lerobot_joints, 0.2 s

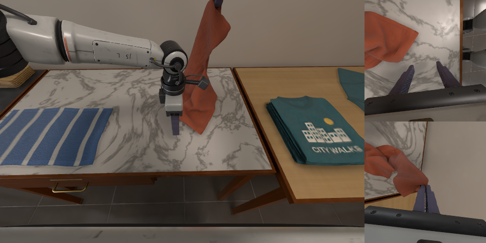R joints 123 16 -105 63 -89 70 -43, 699 -109 578, 67 1 -74, 74 1 67, 4. L joints 102 12 -112 86 -75 72 -19, 469 25 256, -1 0 -100, -100 -3 1, 67. Torso joints 367. Base. Head 0 52. Camera 146 0 684, 62 0 -79, 0 -100 0
{"right_j1.pos": 123.3, "right_j2.pos": 16.2, "right_j3.pos": -105.4, "right_j4.pos": 63.1, "right_j5.pos": -89.1, "right_j6.pos": 69.8, "right_j7.pos": -43.0, "right_grip.pos": 3, "left_j1.pos": 102.3, "left_j2.pos": 11.5, "left_j3.pos": -112.2, "left_j4.pos": 85.5, "left_j5.pos": -75.3, "left_j6.pos": 72.1, "left_j7.pos": -19.3, "left_grip.pos": 53, "t1.pos": 366.6, "forward.pos": 0.0, "left.pos": 0.0, "turn_left.pos": 0.0, "pan.pos": 0.0, "tilt.pos": 51.9}

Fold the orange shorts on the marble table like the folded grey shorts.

{"right_j1.pos": 123.4, "right_j2.pos": 16.3, "right_j3.pos": -105.4, "right_j4.pos": 63.3, "right_j5.pos": -89.2, "right_j6.pos": 69.6, "right_j7.pos": -42.8, "right_grip.pos": 1, "left_j1.pos": 99.8, "left_j2.pos": 5.3, "left_j3.pos": -111.5, "left_j4.pos": 79.3, "left_j5.pos": -75.7, "left_j6.pos": 71.6, "left_j7.pos": -18.6, "left_grip.pos": 50, "t1.pos": 366.6, "forward.pos": 0.0, "left.pos": 0.0, "turn_left.pos": 0.0, "pan.pos": 0.0, "tilt.pos": 51.7}
